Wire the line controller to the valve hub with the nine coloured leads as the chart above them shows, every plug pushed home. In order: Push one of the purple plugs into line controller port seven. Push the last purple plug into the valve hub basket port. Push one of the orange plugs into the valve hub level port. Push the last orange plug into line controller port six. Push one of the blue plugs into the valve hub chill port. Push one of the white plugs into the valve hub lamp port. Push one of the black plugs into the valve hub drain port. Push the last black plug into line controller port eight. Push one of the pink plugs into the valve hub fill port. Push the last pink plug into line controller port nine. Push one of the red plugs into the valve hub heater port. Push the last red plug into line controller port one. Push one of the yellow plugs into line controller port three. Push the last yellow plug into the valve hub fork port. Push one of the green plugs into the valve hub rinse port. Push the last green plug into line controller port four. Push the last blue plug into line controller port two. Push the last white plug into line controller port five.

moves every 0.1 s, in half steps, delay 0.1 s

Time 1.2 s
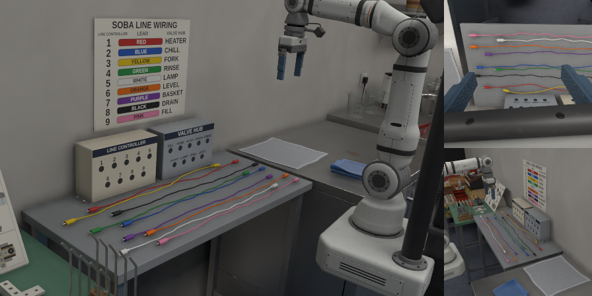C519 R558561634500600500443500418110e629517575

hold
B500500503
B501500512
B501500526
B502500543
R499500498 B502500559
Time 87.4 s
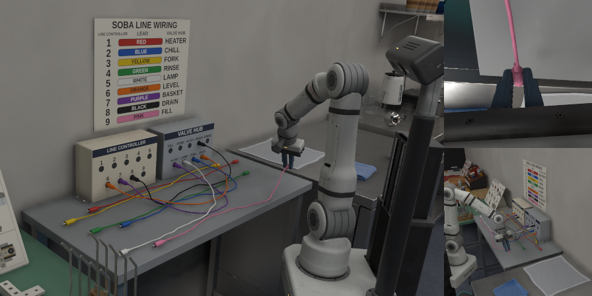C519 R570649670516591538408500539012e590549570

R400462464498462501500
R397470463498462501500
R395474461498462501500
R394480459499462502500
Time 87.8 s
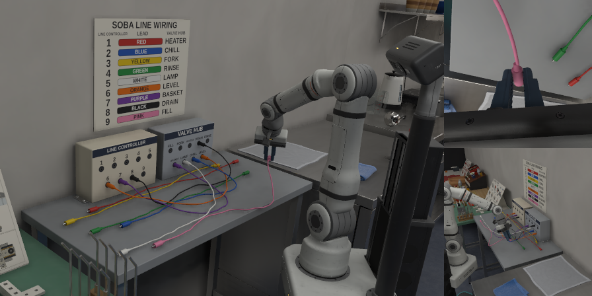C519 R549641662506591541401501513013e591549566

R394484459499462502500
R394490459501462502500
R392494460500462500500
R392498460498460501500
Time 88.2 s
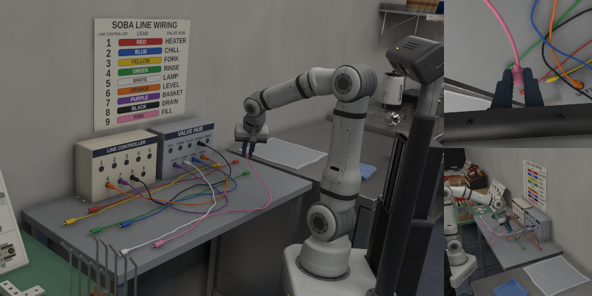C519 R527638653495591541401501486013e590549567

R390500460498460501500
R391502462499462502500
R391502464501462502500
R390506475500462500500
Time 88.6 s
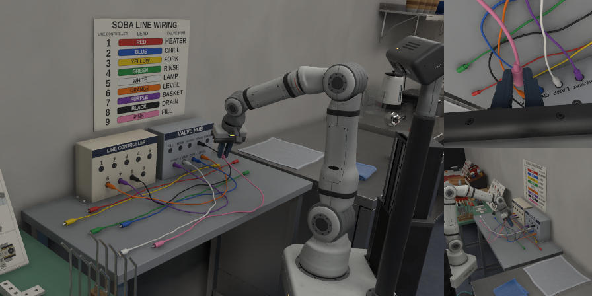C519 R505638645484591537409500459013e583550571

R387508488500462500500
R391512512498462501500
R404512529499462502500
R427512536501466502500
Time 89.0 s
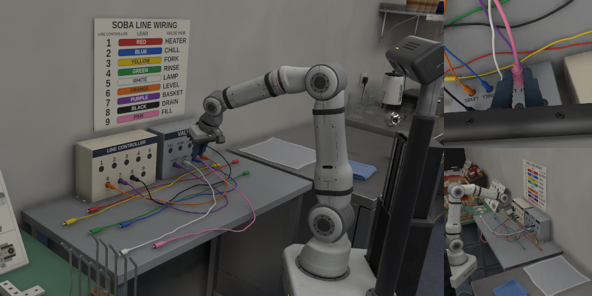C519 R483639644475592531423501436013e570553579

R449508534501472502500
R474504521500484500500
hold
hold
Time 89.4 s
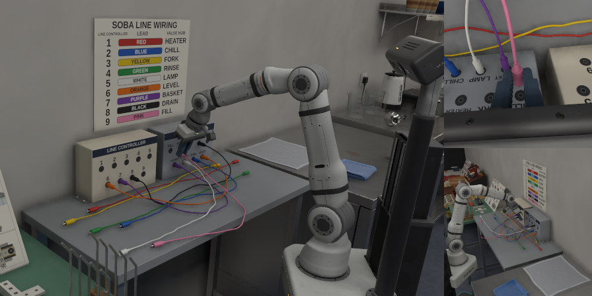C519 R474641649470592526435500424013e564555584

hold
hold
hold
R490500509
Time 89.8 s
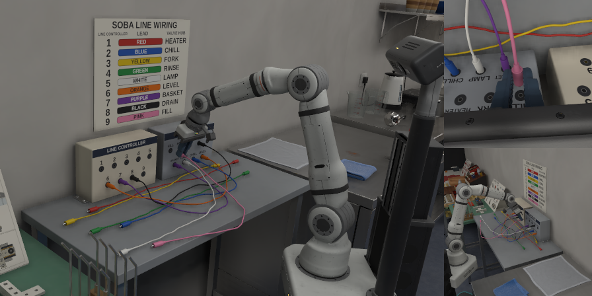C519 R474641649470592526435500424013e564555584

R478500518
R476502521
R480500518501500502500
R483498515
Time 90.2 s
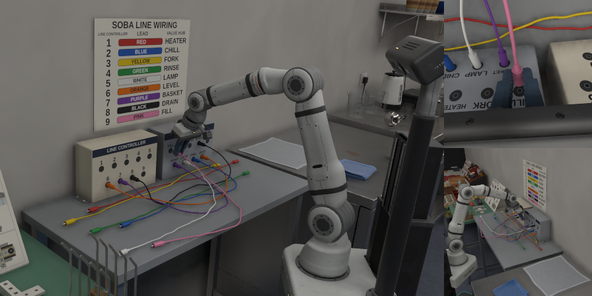C519 R470641652470592526435500424013e560557587

R481500515
R481500515
R480500518
R482502517
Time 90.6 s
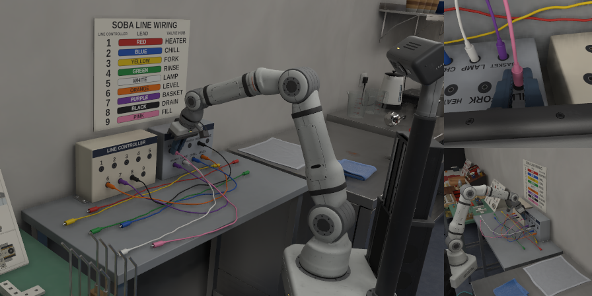C519 R468641655470592526435500424013e557558589

hold
R492502508
R495502505
hold
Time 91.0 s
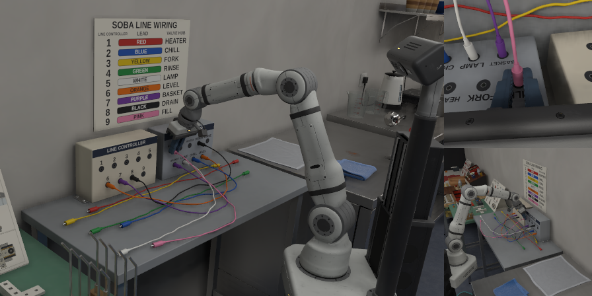C519 R467641655470592525435500424013e557558589

hold
R497502503502500501510
hold
R499500502
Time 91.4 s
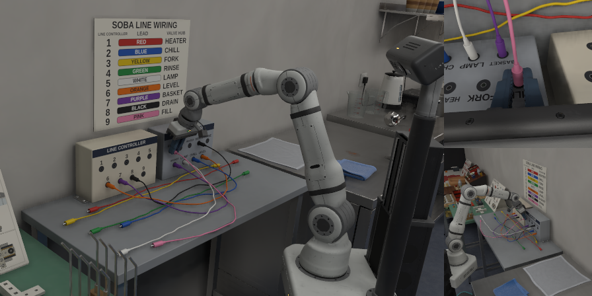C519 R467641655469591526435500424019e558558589

R501498498500500500500
R510478481
R513462463500498500500
R516458434500490500500
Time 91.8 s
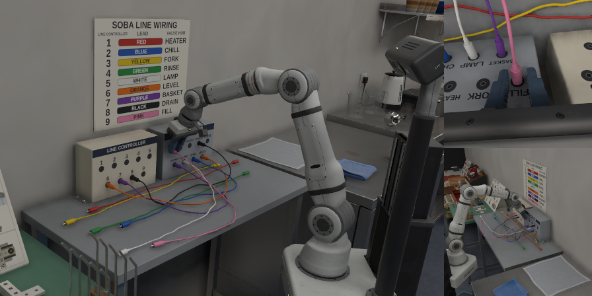C519 R468637652469591526435500424023e561556586

R514472410500480500500
R510488394500472500500
R504502389500466500500
R502512388500464500500
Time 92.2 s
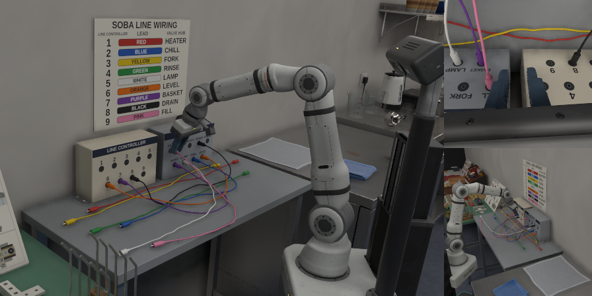C519 R470633631465591521450501413023e570552577

R499516386498464501500
R499518386498462501500
R498518389499462498500
R498520389499464498500
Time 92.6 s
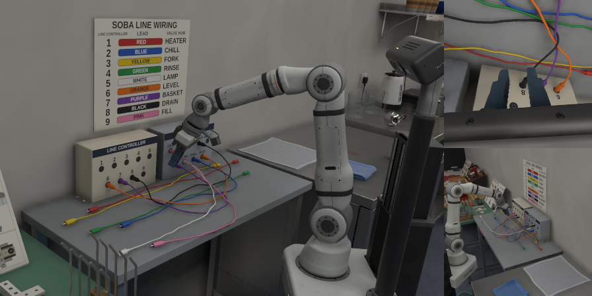C519 R470637608461591511475501403023e575551571

R497520387498464501500
R497520387498464501500
R497520387498464501500
R497520387498464501500
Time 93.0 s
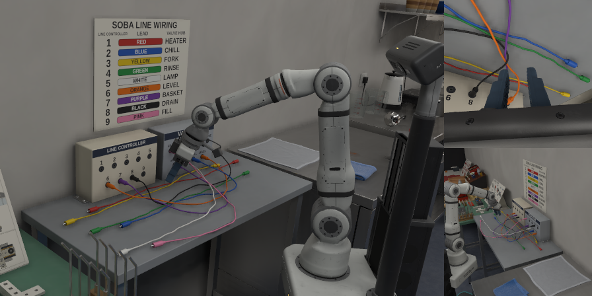C519 R469641584459591500500501400023e578550568

R498520389500462500500
R498520389500462500500
R497520387498464499500
R497522387498464499500
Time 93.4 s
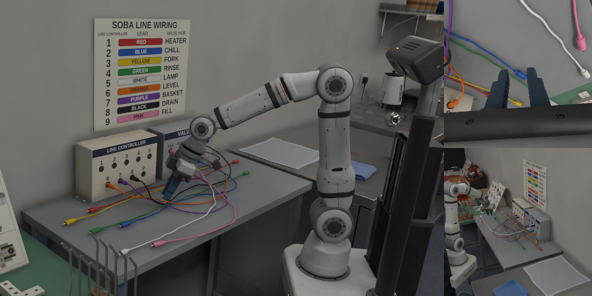C519 R469645561461591490526501403023e576550565

R496526389498462501500
R497538400498462501500
R497550416500464500500
R498554445500468500500
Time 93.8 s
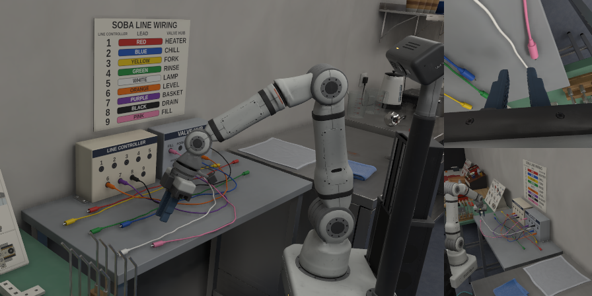C519 R469653540465592480551501414023e569552562

R499548471498474501500
R500528492498486501500
hold
R500500500
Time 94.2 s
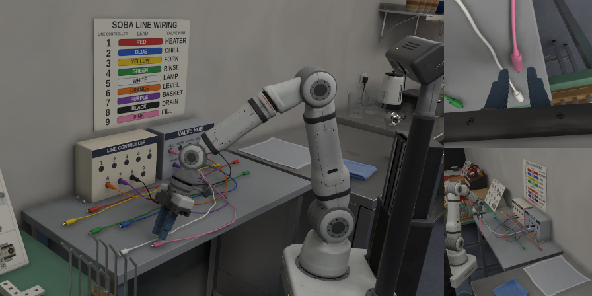C519 R469660536467591476561500420023e564553561

hold
R498502501
R500510500500498500500
R500522500
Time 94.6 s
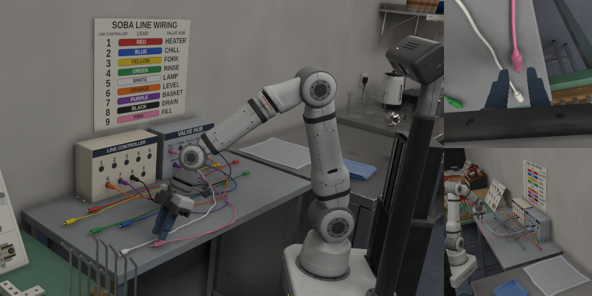C519 R469660536467591475561500421023e564553561

R500528500
R500528500
R501520502
R500512500
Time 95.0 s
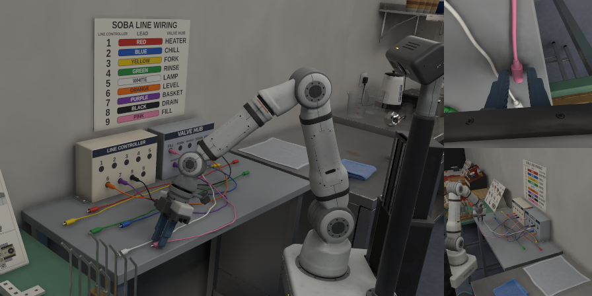C519 R469666536468591475561500421023e560554561

R500504500
hold
R500500500500500500477
hold
hold
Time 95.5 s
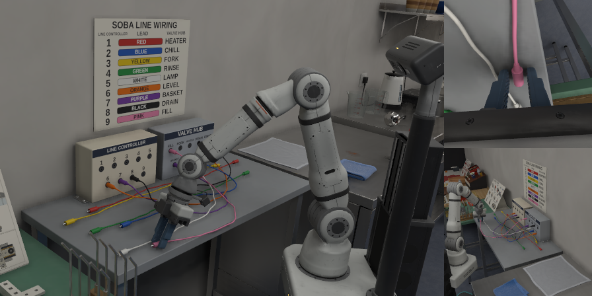C519 R469666536468591475561500421017e560554561

hold
hold
hold
R500472506500512500500
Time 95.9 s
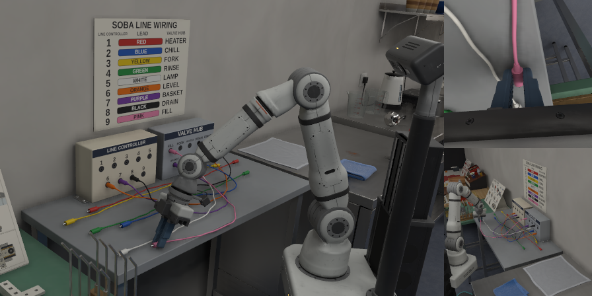C519 R469666536468591475561500421012e560554561

R500444516500524500500
R500422539500532500500
R498420563500536500500
R495426584500540500500
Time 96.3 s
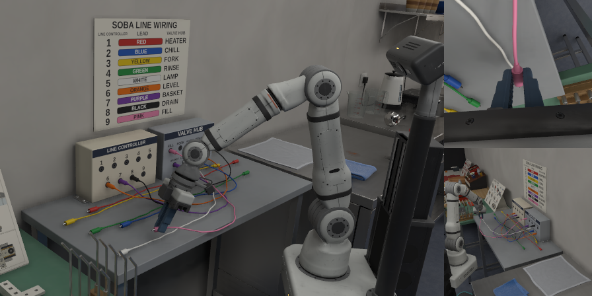C519 R468653544463591482543500410012e570551563

R496436596500540500500
R494450605500540500500
R493460609502540499500
R492470614502540499500
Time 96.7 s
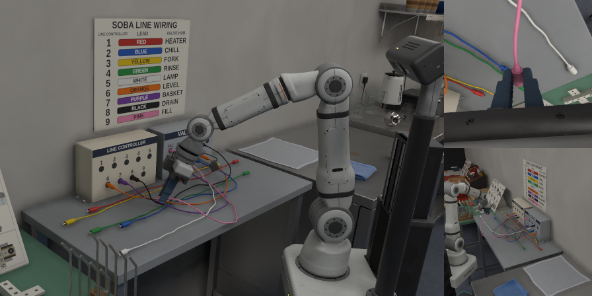C519 R467641565460591493516500401012e577550566

R493478616502540499500
R493492617500540500500
R493502617500542500500
R493512617502542499500
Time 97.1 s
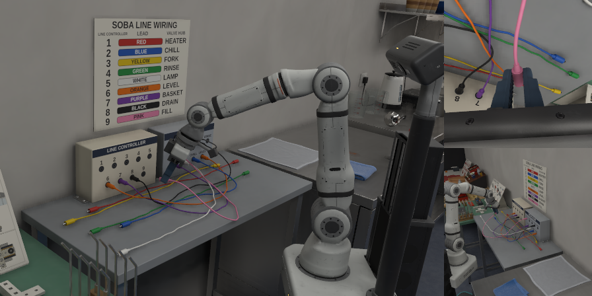C519 R466639592460591506483499402012e575551569

R491522616502540499500
R484536612502540499500
R473548604500540500500
R462556591500540500500
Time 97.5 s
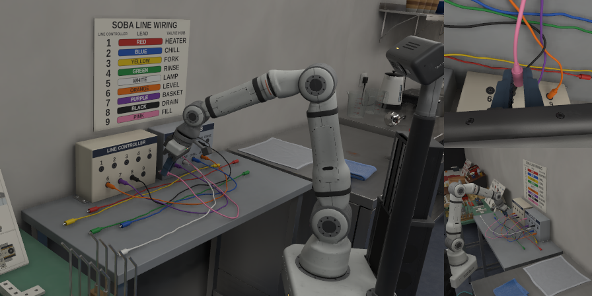C519 R462646615464592517455499410012e565553574

R452558577502540501500
R454550555502536501500
R464536536502528501500
R480518518500516500500
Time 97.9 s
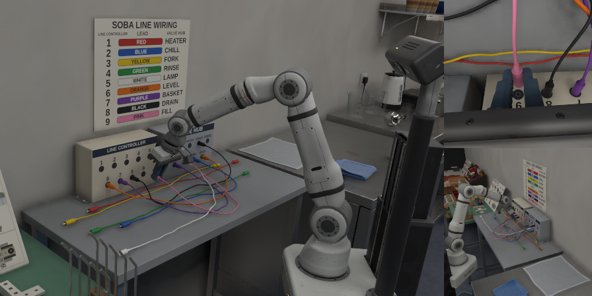C519 R454655625468591526437500422013e551559580

R491508506500506500500
R498502501
hold
hold
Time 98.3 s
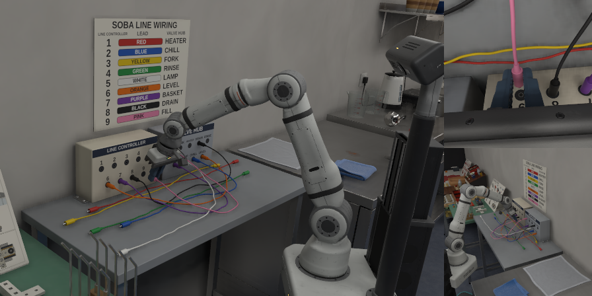C519 R453656626469591527435500424013e549560581

R491500506498500499500
R483500513497500497500
R480500518
R482500517
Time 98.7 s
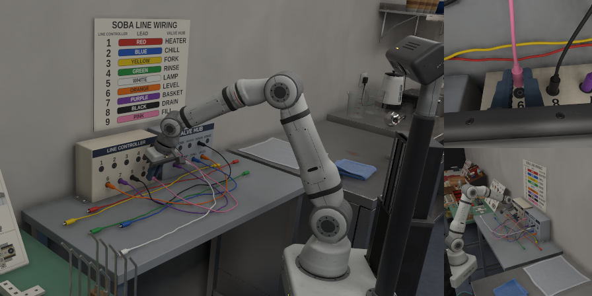C519 R450656628471592525435500424013e546561582

R484498517
R481500515
R481500515
R481498515
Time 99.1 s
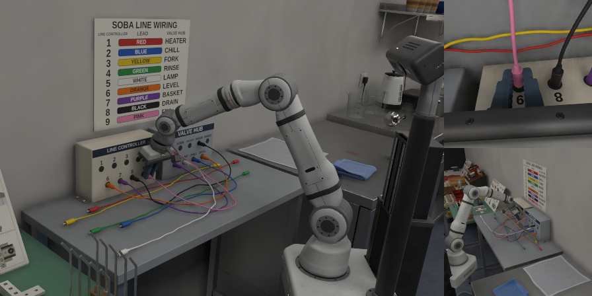C519 R448656631471593525435500424013e543564584

R483500515
hold
R493500506
R497500503
